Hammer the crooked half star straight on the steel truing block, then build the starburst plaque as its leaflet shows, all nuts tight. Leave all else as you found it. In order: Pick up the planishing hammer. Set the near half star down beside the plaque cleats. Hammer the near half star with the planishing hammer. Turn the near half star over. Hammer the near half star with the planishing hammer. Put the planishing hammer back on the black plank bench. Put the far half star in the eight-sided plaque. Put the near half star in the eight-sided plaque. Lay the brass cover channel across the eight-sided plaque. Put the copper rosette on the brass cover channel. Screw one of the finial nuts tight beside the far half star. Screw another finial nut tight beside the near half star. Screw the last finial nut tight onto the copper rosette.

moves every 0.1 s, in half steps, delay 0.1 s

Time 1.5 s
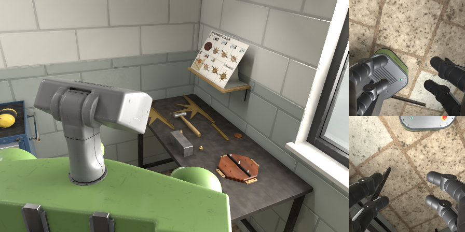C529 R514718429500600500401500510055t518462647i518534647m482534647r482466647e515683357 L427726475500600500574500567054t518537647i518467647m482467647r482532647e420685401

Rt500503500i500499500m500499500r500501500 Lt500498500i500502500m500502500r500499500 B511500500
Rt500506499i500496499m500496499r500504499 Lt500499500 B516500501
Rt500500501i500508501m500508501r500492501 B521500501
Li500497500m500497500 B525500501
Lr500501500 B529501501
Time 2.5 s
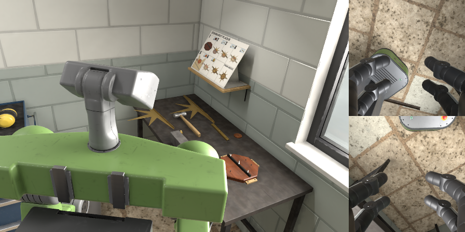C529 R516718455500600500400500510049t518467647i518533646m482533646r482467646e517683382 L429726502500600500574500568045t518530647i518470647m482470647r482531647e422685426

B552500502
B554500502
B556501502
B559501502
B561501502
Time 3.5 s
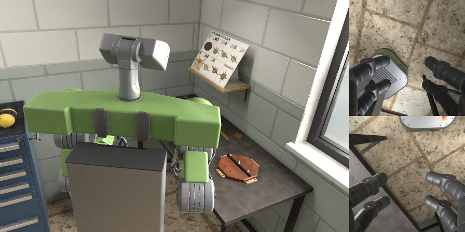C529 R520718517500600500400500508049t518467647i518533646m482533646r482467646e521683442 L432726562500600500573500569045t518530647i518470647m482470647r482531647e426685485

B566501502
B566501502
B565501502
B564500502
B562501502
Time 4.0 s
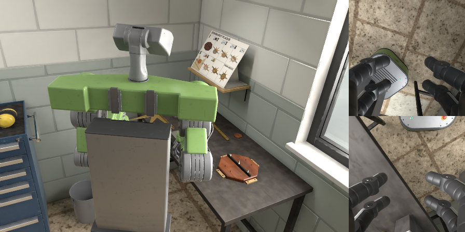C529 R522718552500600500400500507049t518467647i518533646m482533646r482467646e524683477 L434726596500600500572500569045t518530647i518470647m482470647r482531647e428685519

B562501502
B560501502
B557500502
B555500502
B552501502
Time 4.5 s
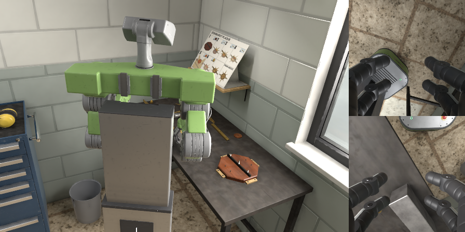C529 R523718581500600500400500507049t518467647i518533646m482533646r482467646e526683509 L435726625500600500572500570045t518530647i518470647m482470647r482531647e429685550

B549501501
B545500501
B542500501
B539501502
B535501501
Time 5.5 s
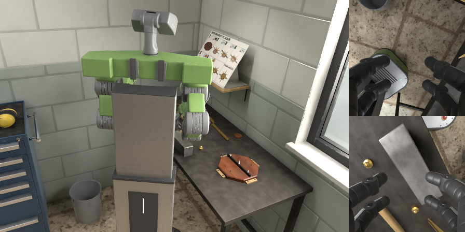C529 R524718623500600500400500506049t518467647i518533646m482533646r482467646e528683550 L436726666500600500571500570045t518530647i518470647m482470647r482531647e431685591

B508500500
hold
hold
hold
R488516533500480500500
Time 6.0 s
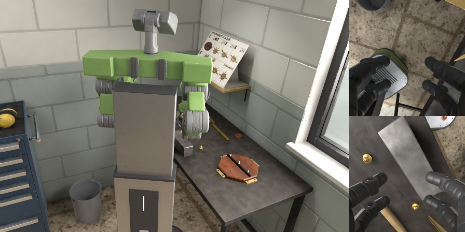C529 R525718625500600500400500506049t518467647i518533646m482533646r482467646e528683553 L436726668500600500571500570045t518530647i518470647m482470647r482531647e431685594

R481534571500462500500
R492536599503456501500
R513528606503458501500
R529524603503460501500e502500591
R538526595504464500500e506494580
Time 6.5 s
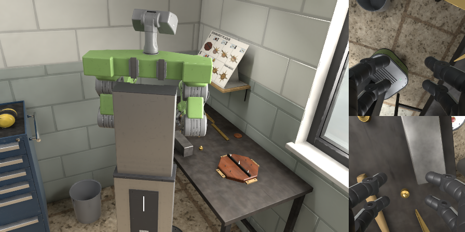C529 R524725643500600499403500478049t518467647i518533646m482533646r482467646e527686570 L436726669500600500571500570045t518530647i518470647m482470647r482531647e431685594

R554534579504474500500
R571540563504484500500
R587546552504492500500
R590548542504494500500
R560532524
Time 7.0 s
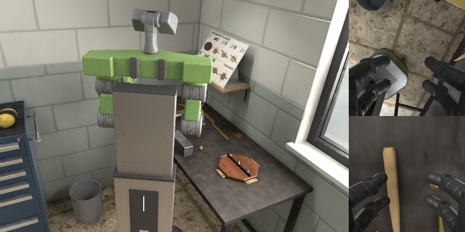C529 R541736664499600499409499458049t518467647i518533646m482533646r482467646e531687588 L436726668500600500571500570045t518530647i518470647m482470647r482531647e431685594

R525510507
hold
hold
hold
hold
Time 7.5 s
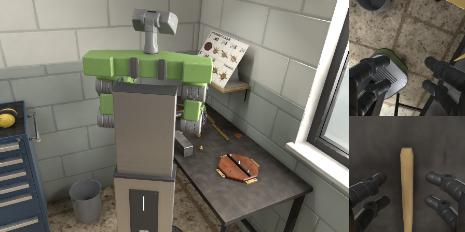C529 R547739666499600501410500457049t518467647i518533646m482533646r482467646e534688591 L436726668500600500571500570045t518530647i518470647m482470647r482531647e431685594

R497526503
R492550508
R492556506502502499500
R495548504502502499500
R498542501
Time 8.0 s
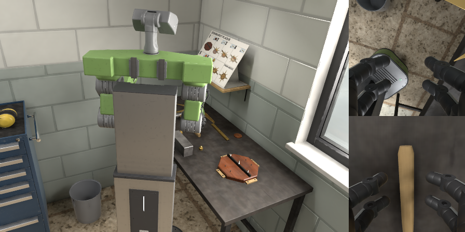C529 R546748668500600501410500457049t518467647i518533646m482533646r482467646e534691591 L436726668500600500571500570045t518530647i518470647m482470647r482531647e431685594

R499534498
R499518498
R499506498
hold
hold
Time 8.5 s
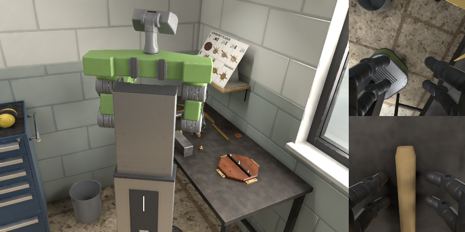C529 R546754668500600501410500457049t518467647i518533646m482533646r482467646e533694591 L436726668500600500571500570045t518530647i518470647m482470647r482531647e431685594

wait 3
R498496496
hold
R499498498
hold
hold
Rt500505500i500496501m500496501r500504501
hold
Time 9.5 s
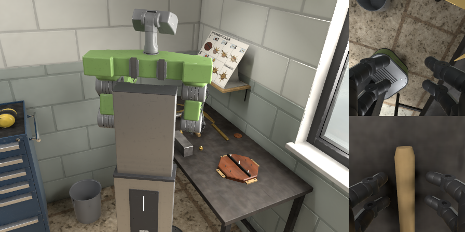C529 R545754668500600501410500457049t518467647i518533646m482533646r482467646e533694591 L436726668500600500571500570045t518530647i518470647m482470647r482531647e431685594

Rt500506500i500495500m500495500r500505500
Rt500506500i500494500m500494500r500506500
Rt500506500i500494500m500494500r500506500
Rt500506500i500495500m500495500r500505500
Rt500506500i500494500m500494500r500506500
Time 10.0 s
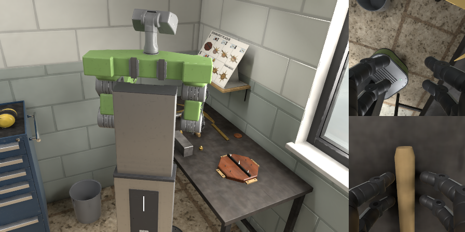C529 R545754668500600501410500457032t518477647i518525647m482525647r482475647e533694591 L436726668500600500571500570045t518530647i518470647m482470647r482531647e431685594

Rt500506500i500494500m500494500r500506500
Rt500501500i500494500m500494500r500506500
Ri500494500m500494500r500506500
Rt500503499i500498499m500498499r500502499
Rt500517493i500480491m500480491r500520491
Rt500529485i500463478m500463478r500538478
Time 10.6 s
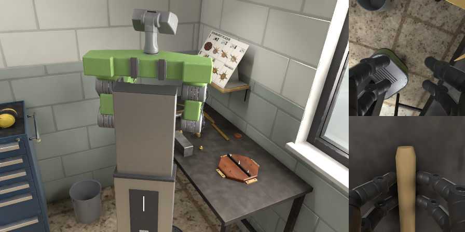C529 R545754668500600501410500457021t518481647i518518647m482518647r482481647e533694591 L436726668500600500571500570045t518530647i518470647m482470647r482531647e431685594

Rt500536478i500453467m500453467r500547466
Rr500546468
hold
hold
Rt500534480
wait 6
R497488497501500491500
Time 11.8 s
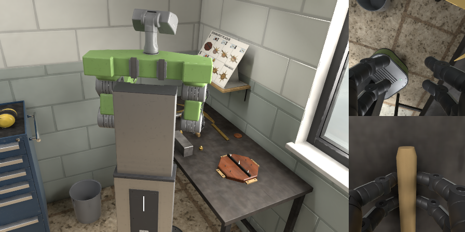C529 R545754668499600501410500457017t518484646i518517646m482517646r482484646e533694591 L436726668500600500571500570045t518530647i518470647m482470647r482531647e431685594

R492472497503500477500
R489460494505498465500
R486458493507498460500
R485458496507498460500
R485460496507496460500
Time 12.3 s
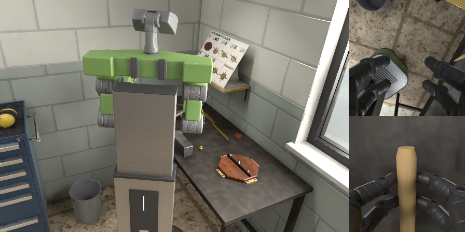C529 R544747668524597504413523457016t518484646i518517646m482517646r482484646e529693588 L436726668500600500571500570045t518530647i518470647m482470647r482531647e431685594

R485462496507496460500
R484464494505496461500
R482466494508494462500
R481468495508494462500
R482470493508492462500
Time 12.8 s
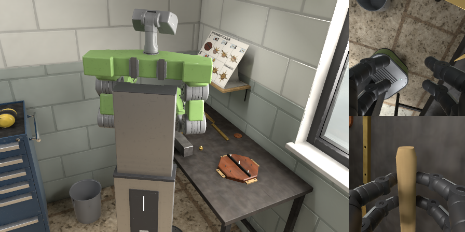C529 R541737667555583510428554456016t518484646i518517646m482517646r482484646e523692585 L436726668500600500571500570045t518530647i518470647m482470647r482531647e431685594

R482470493508492462500
R482474493510492463500
R481478495510490463500
R480482493510490463500
R482482493511490465500
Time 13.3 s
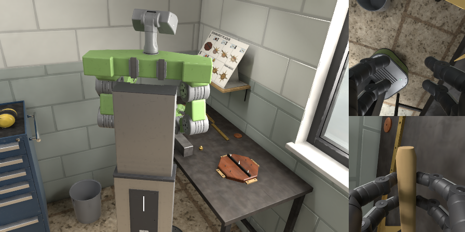C529 R536730666579558520455577455016t518484646i518517646m482517646r482484646e518693583 L436726668500600500571500570045t518530647i518470647m482470647r482531647e431685594

R482484493511490465500
R483488492513488464500
R483492490514488466500
R483496490514488466500
R483498490516488465500
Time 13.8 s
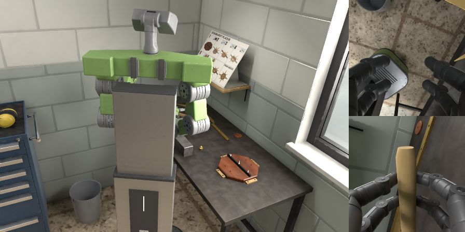C529 R532727665590528532486591461016t518484646i518517646m482517646r482484646e515696579 L436726668500600500571500570045t518530647i518470647m482470647r482531647e431685594

R485502489516488467500
R487500490519488472500
R491494493522492484500e498506496
R496488495525496498500e499500498
R499482498530498509500
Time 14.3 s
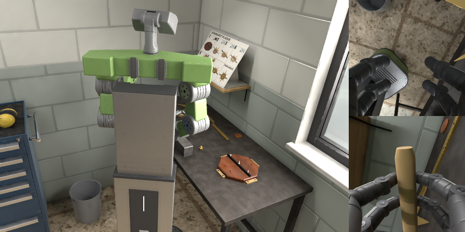C529 R528726664591502542511596473016t518484646i518517646m482518646r482485645e514699578 L436726668500600500571500570045t518530647i518470647m482470647r482531647e431685594

R501478497532498514500m500451466r500541470
R501474497533500516500r500538473
R498474496535500516500
R498474496538500517500t503534480m500447465r500535475
R501474497538500517500
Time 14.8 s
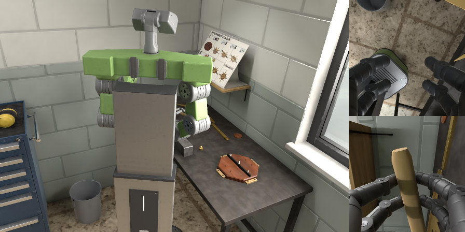C529 R528721664590500543501600498016t516484646i518517646m482523647r482490644e515699576 L436726668500600500571500570045t518530647i518470647m482470647r482531647e431685594

R501474497536500517500
R501476497536500517500
R499476498538502517500
R499480498532502514500
R499488498522500510500i499455468m499447464r499535476
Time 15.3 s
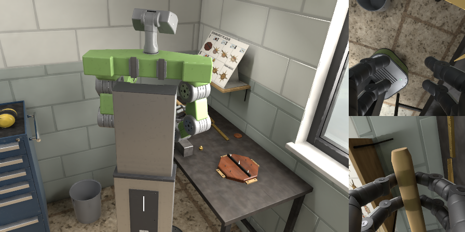C529 R528716664590500543489597523017t517484646i518517646m482523647r482490644e515700575 L436726668500600500571500570045t518530647i518470647m482470647r482531647e431685594

hold
hold
R500496496511500504500
hold
R501494497511500504500i499455468m499447464r499535476
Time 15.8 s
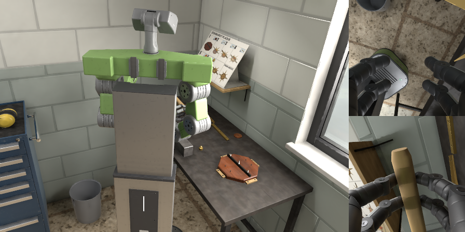C529 R528716664590500543487595527017t517484646i518517646m482523647r482490644e515700575 L436726668500600500571500570045t518530647i518470647m482470647r482531647e431685594

R501494497511500504500i499454468m499447464r499535477
Ri499455468m499447464r499535477
Ri499454468m499447464r499535477
Ri499454468m499447464r499535477
R503496492512500503500i499455468m499447464r498535477 L502498495502494499500t500497500i500503500m500503500r500497500
R522490471522502501500i499455468m499447463r498535477 L516500487505470496500t500492500i500508500m500508500r500491500
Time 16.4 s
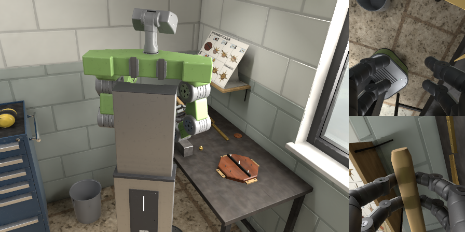C529 R528715664590500543487595528017t517484646i518516646m482523647r482490644e516700575 L436726668500600500571500570045t518530647i518470647m482470647r482531647e431685594

R543486447532506497500i498455468m499447463r498534477 L532504478508442492500t500488500i500512500m500512500r500488500
R554484438537510500500i498455468m498447463r498534477 L542504471509426492500t500491498i500513497m500513497r500486496
R553486440538512503500i498455468m498447463r498534477 L544502470511424491500t500499500i500501500m500501500r500498500
R547490447537516506500i498455468m498447463r498534478 L542504471510424487500t500500501i500501500m500501500r500499500
R543492453535518507500i498455468m498447463r498534478 L539506475507424486500t500488496i500517494m500517494r500483494
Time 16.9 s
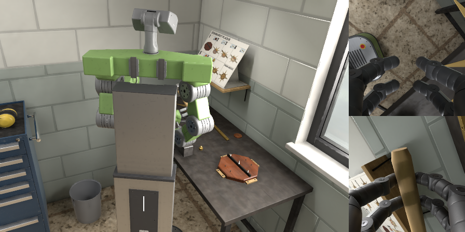C529 R537713654592491538490589544017t517483646i518516646m482523647r482490644e522702566 L442727665504600507536492593020t518519646i518482645m482482645r482517645e432693587

R542492456535518507500i498455468m498447463r498534478 L539508475506424482500t500499501i500500501m500500501r500499501
R542492456535516507500i498455468m498447463r498534478 L539506475506424482500t500494498i500507498m500507498r500493498
R542492456535516507500t503534480i498455468m498447463r498534478 L538504473505424481500t500505502i500492503m500492503r500509503
R541492454536518508500i498454468m498447463r498534478 L540504472504426479500
R543492453536518508500i498455468m498447463r498534478 L540504472505426476500
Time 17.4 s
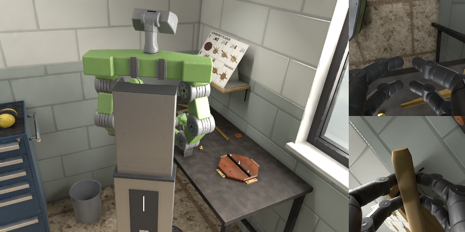C529 R549712642597487523495576565017t517484646i518516646m482523647r482490644e526703562 L453728659508598518468485593010t518514645i518488644m482488644r482511644e433702579

R542492456535518507500i498454468m498447463r498534478 L541504474504426474500
R542492456534518507500i498454468m498447463r498535478 L540506472502426475500
R542492456534516507500i498454468m498447463r498535478 L537506475502432475500
R541492454533516506500i498454468m498447463r498535478e506492484 L523502483502456484500e497512484
R541492454535518505500i498454468m498447463r498535478 L508500492501482493500
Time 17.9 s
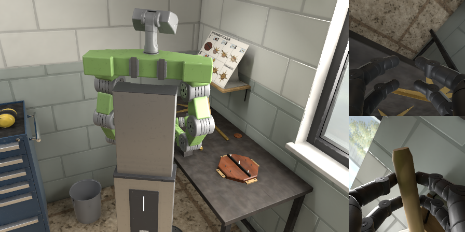C529 R561711629599490503503555584017t518484646i518517646m482522646r482489645e528703557 L465730652513594530412497547020t518518647i518482646m482482646r482518646e432709570

R542490456533518506500i498454468m498448463r498535478
R542490456533516506500i498454468m498448463r497535478
R541490454533516506500i498454468m498448463r497536477
R541492454532516504500i498454468m498448463r497536477
R544492455530516504500i498454468m498448463r497537477
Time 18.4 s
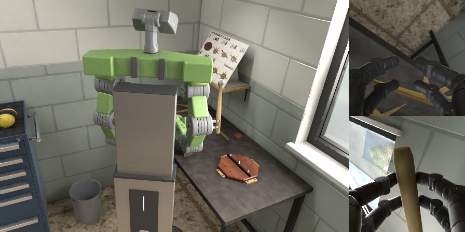C529 R573710617599496486514532594017t518484646i518517646m482521646r482488645e529702552 L466730651513594532408499540020t518518647i518482646m482482646r482518646e432710570

R544492460526514504500i498454468m498449463r498537476
R528492475516508502500i498454467m498449462r498538475
Ri498454468m498449461r498539475
Ri498454468m498450462r498540474
R496496500t500534480i498454468m498450462r498540474
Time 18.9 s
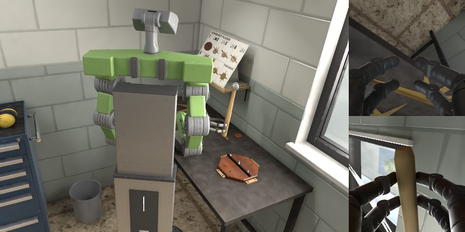C529 R582709609597503476523517596016t519484646i518517645m482519646r482486646e529701547 L466730651513594532408499540020t518518647i518482646m482482646r482518646e432710570

R497496497499500498500i498455468m498450463r498540474
R498496496498500496500i498455468m498450462r498540474 L498498496
Ri498455468m498450462r498540474 L498496494
R499496498501500497500i498455469m498450463r498540474 L498496494
R497496499501500497500i498455469m498450463r498540474
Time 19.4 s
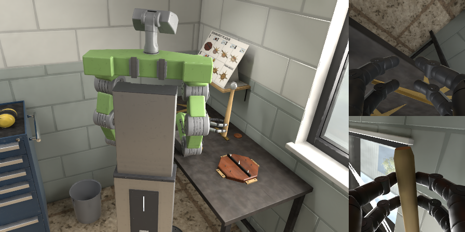C529 R581709609597501476523519595016t519484646i518516645m482519646r482486646e529701547 L466730651513594532408499540020t518518647i518482646m482482646r482518646e432710569

Ri498455469m498450463r498540474
Ri498455469m498450463r498540474
Ri498455469m498450463r498540474
Ri498455469m498450463r498540474 B502501498
Ri498455469m498450463r498540474 B508504493
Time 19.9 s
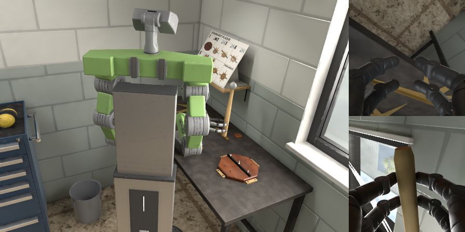C529 R581709609597500476523520595017t519484646i518516645m482519646r482486646e529702548 L466730651513594532408499540020t518518647i518482646m482482646r482518646e432709569

Ri498455469m498450463r498540474 B516508484
Ri498455469m498450463r498540474 B524513475
Ri498455469m498450463r498540474 B532517467
R494496507i498455469m498450462r498540474 B540520461
Ri498455469m498450463r498540474 B547523454
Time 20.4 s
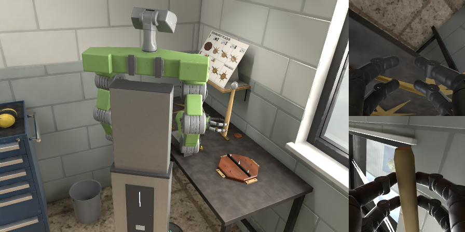C529 R582709611595500470529519594016t519484646i518516645m482519646r482486646e525702554 L469729660515594531411499546020t518518647i518482646m482482646r482518646e430710582

Ri498455469m498450463r498540474 B552526447
Ri498455469m498450463r498540474 B556528442
Ri498455469m498450463r498540474 B561530439
Ri498455469m498450463r498540474 B564531436
Ri498455469m498450462r498540474 B565531435
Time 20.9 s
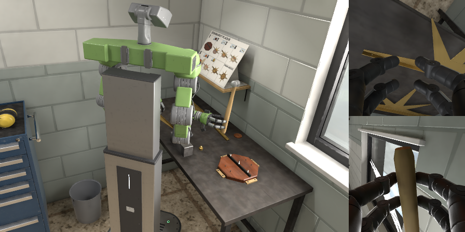C529 R582709619588500452547519586016t519484646i518516645m482519646r482486646e516702573 L482730689521594527422499563020t518518647i518482646m482482646r482518646e428709620

Ri498455469m498450463r498540474 B565531435
Ri498455469m498450463r498540474 B565531435
Ri498455469m498450463r498540474 B562530437
Ri498455469m498450462r498540474 B559528441
Ri498455469m498450462r498540474 B555527445
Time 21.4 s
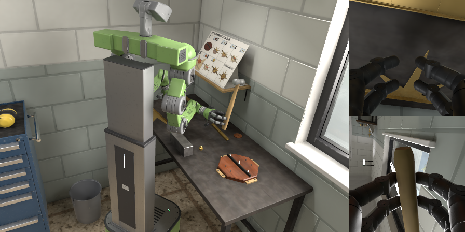C529 R585709628576500435564520574016t519484646i518516645m482519646r482486646e511702599 L502730717526594522437500578020t518518647i518482646m482482646r482518646e436709664

Ri498455469m498450462r498540474 B549524450
Ri498455469m498450462r498540474 B542521456
Ri498455469m499450462r498540474 B536518464
Ri498455469m499450462r498540474 B528515472
Ri498455469m499450462r498540474 B520511480
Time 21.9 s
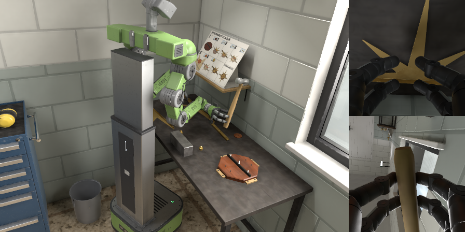C529 R590709634561500421577520560017t519484646i518516645m482519646r482486646e510701617 L525730738530594516453500589020t518518647i518482646m482482646r482518646e448709695

Ri498455469m499450462r498540473 B511506488
Ri498455469m499450462r498540474
Ri498455469m499450462r498540474
Ri498455469m499450462r498540474
Ri498455469m499450462r498540474
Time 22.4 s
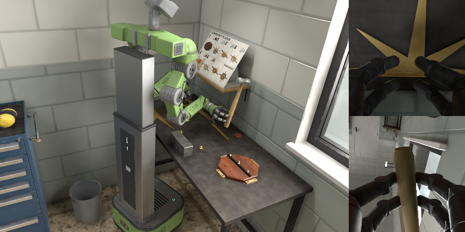C529 R591709635558500419580520557017t519484646i518516645m482519646r482486646e511701622 L531730742531594515457500590020t518518647i518482646m482482646r482518646e451709702

Ri498455469m499450462r498540474
Ri498455469m499450462r498540473
Ri499455469m499450462r498540473
Ri499455469m499450462r498540473
Ri499455469m499450462r498540474
